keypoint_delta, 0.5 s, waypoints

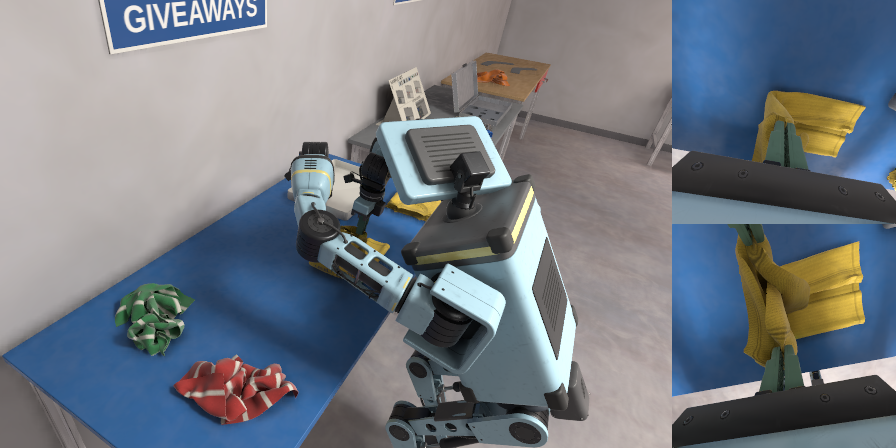R 130 706 1037, -10 99 6, 49 0 87, 4. L 1 721 1107, 9 99 -5, 49 0 87, 3. Base. Camera 1694, 4 56 83, 100 -8 0

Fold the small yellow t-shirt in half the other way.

R500500501498500495503500503 L500500500503500505498500497 B500440500
